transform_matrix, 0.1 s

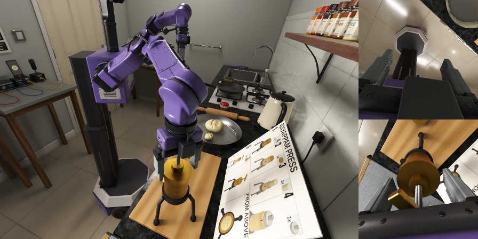R 354 -711 212, 0 0 -100, 94 34 0, 88. L 422 -47 356, 0 0 -100, 0 -100 0, 94. Camera 308 -1004 542, 12 84 -52, 99 -10 6
right matrix: -0.345 0.939 0.002 0.354 0.939 0.345 0.001 -0.711 0.000 0.002 -1.000 0.212; gripper: 0.088
left matrix: 1.000 0.001 0.001 0.422 0.001 -1.000 0.000 -0.047 0.001 0.000 -1.000 0.356; gripper: 0.094

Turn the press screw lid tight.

right matrix: -0.798 0.603 0.001 0.354 0.603 0.798 0.002 -0.711 0.000 0.002 -1.000 0.212
left matrix: 1.000 0.002 0.000 0.422 0.002 -1.000 0.000 -0.047 0.000 0.000 -1.000 0.356
